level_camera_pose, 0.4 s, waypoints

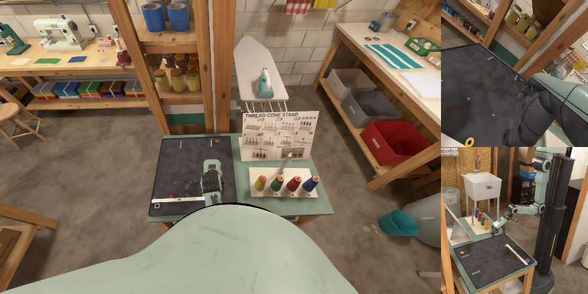R -52 816 401, 2 100 8, -3 -8 100, 28, tips 22 24 129, 22 89 130, 8 52 90, -14 49 80. Base. Head 12 54. Camera 1747, 0 81 58, 100 0 0
R487704350502600508497492600028t500500500i500500500m500500500r500500500 B500500500 E500500

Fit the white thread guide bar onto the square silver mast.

R453718332499600509495491599028
